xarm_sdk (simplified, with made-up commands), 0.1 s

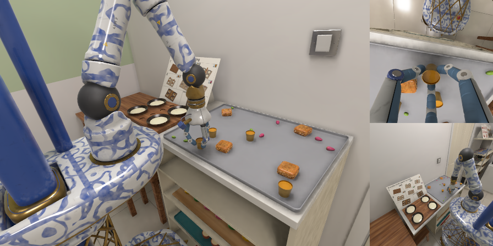R 336 -101 48, 1 0 -100, 34 94 0, 28, tips 0 -23 147, 19 11 147, -18 10 146. Base. Camera -90 -569 460, 54 70 -46, 75 -65 -11
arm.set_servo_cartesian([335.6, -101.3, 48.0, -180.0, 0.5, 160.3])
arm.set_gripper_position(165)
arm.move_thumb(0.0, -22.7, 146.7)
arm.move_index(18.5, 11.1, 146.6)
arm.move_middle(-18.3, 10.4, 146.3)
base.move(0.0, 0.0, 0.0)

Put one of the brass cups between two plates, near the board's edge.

arm.set_servo_cartesian([334.7, -69.9, 69.8, -179.9, 0.4, 160.3])
arm.set_gripper_position(76)
arm.move_thumb(0.0, -17.4, 145.0)
arm.move_index(11.9, 6.4, 143.5)
arm.move_middle(-13.6, 7.6, 144.2)
base.move(0.1, 0.0, 0.0)
